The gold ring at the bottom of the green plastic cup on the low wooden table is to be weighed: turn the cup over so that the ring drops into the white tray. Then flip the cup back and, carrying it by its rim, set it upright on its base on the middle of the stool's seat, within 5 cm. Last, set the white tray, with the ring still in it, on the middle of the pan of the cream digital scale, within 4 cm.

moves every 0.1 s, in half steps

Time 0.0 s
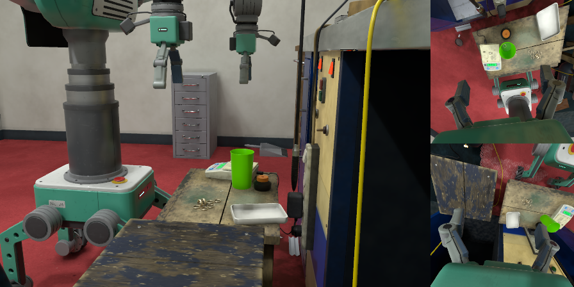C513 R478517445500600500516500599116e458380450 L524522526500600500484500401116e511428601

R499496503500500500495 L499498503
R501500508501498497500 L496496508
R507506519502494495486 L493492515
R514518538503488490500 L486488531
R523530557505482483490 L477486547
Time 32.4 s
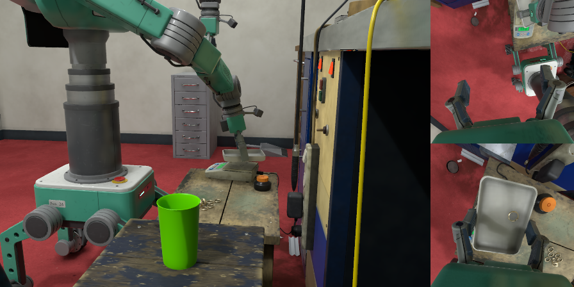C513 R524580543524597501505500400088e480492472 L497506584500600500484500401116e490412658

R497496516502502499500
hold
R499496498500500500500
hold
hold
R498500501
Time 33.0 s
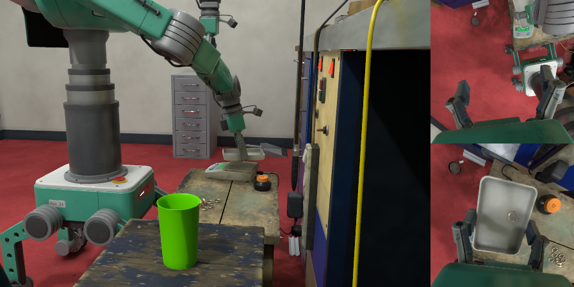C513 R524580545524597501504500400088e479492473 L497506584500600500484500401116e491412658

R498504501
R499512498
R499518496
R499520498
R498518501
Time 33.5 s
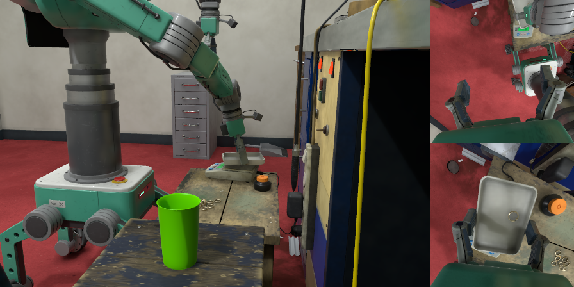C513 R524584545524597501505500400088e478494475 L497506584500600500484500401116e491412658

R499512498
R499506498
R500502500
hold
hold
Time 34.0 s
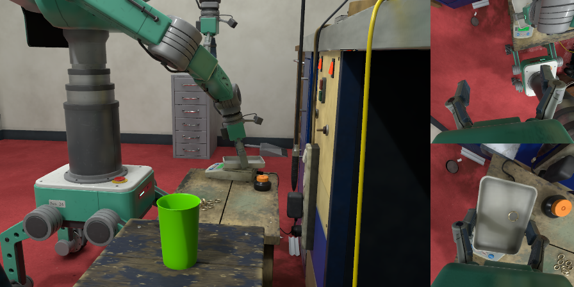C513 R524587545524597501505500400088e477495477 L497506584500600500484500401116e491412658

R497498499
R497498499500500500518
hold
hold
hold
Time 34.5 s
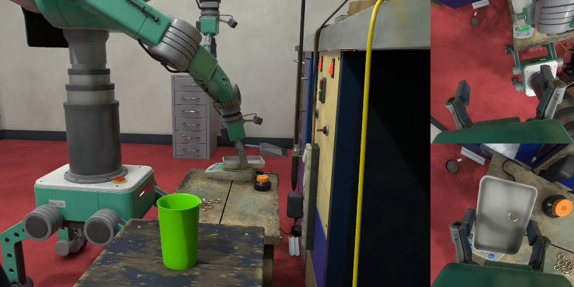C513 R524587545524597501505500400103e477495477 L497506584500600500484500401116e491412658

hold
hold
R497494499
R497482499
R497464499
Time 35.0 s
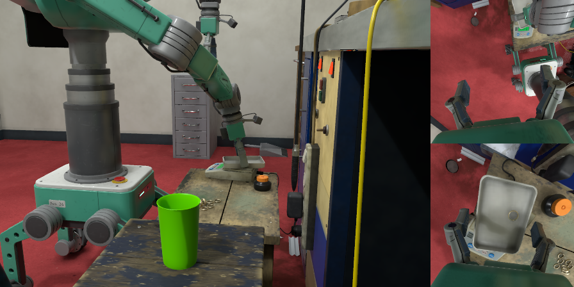C513 R524586545524597501505500400106e478495476 L497506584500600500484500401116e491412658

R497438499
R495416498
R492406496e521460471
R491408499500502500500e516464475
R493430498
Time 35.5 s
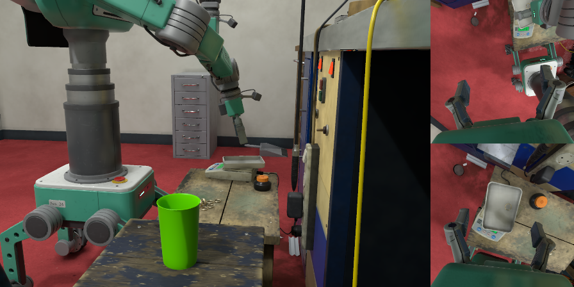C513 R523565545525597501504500400106e483485468 L497506584500600500484500401116e491412658

R493454498
R496476500
hold
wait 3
R499498498
R499498496
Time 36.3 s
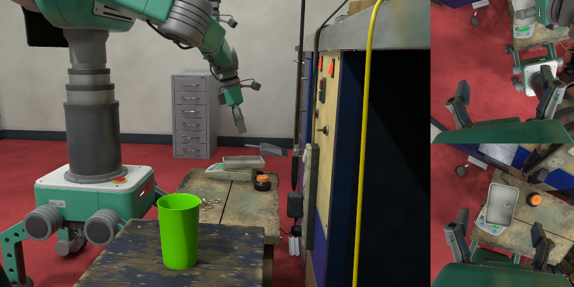C513 R522559545524597501504500400106e484482467 L497506584500600500484500401116e491412658

hold
hold
hold
hold
hold
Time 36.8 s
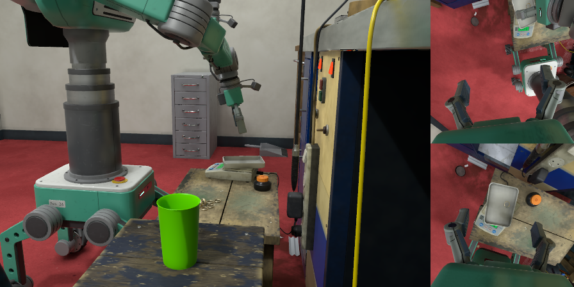C513 R522559544524597501504500400106e484482466 L497506584500600500484500401116e491412658

hold
hold
hold
hold
hold
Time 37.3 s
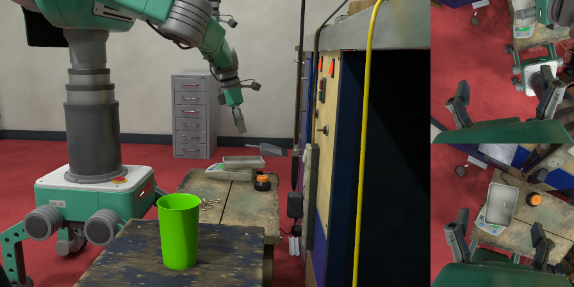C513 R522559544524597501504500400106e484482466 L497506584500600500484500401116e491412658

done
